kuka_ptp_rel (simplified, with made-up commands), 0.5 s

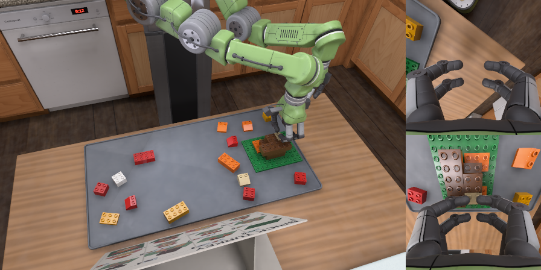R joints -48 44 19 30 142 115 5, 474 246 62, 0 0 -100, -100 -9 0, 10, tips 18 -13 130, 18 13 130, -18 13 130, -18 -13 130. L joints 37 -36 67 81 123 144 32, 333 388 54, 0 0 -100, -58 82 0, 33, tips 18 25 130, 18 -25 130, -18 -25 131, -18 25 130. Torso joints 769. Base. Camera 1042 -136 806, -63 13 -76, 20 98 0

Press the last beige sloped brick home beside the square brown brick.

R: PTP_REL {A1 8.32, A2 -5.82, A3 9.72, A4 -2.70, A5 -0.92, A6 1.74, A7 -46.50}
R: GRIP(27.4)
R: SET_thumb({thumb_x 0.0, thumb_y -6.5, thumb_z 0.5})
R: SET_index({index_x 0.0, index_y 6.0, index_z 0.5})
R: SET_middle({middle_x 0.0, middle_y 6.0, middle_z 0.1})
R: SET_ring({ring_x 0.0, ring_y -6.0, ring_z 0.5})
L: GRIP(33.6)
